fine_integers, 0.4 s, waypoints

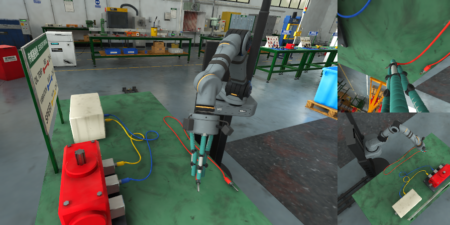R 654 -181 83, 43 -2 -90, -90 2 -43, 18. Base. Camera 1120 -276 539, -89 -3 -45, -6 100 6
65416,-18070,8281,-19589,19995,-4660,1754,0,0,0

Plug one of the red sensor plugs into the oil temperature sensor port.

69131,-24710,8917,-14414,24786,-5901,15,5,0,0
